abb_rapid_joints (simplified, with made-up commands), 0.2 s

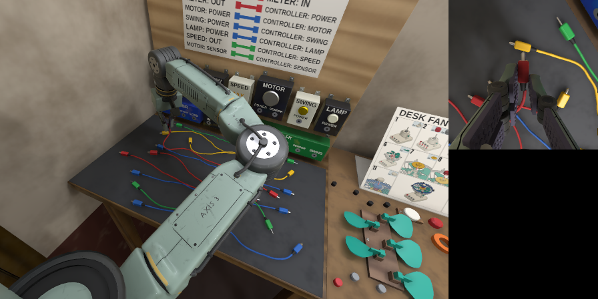R joints 28 106 -80 93 104 -85 15, 746 234 82, 14 20 -97, 80 -60 0, 12. Torso joints 580. Base. Camera 252 -149 523, 70 22 -68, 37 -93 8
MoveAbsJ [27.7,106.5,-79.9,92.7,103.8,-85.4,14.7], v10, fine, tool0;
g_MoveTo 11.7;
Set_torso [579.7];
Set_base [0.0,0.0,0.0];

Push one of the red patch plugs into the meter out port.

MoveAbsJ [34.4,108.0,-80.7,95.3,102.8,-84.8,27.5], v400, fine, tool0;
g_MoveTo 0.4;
Set_base [-0.2,-0.1,0.0];
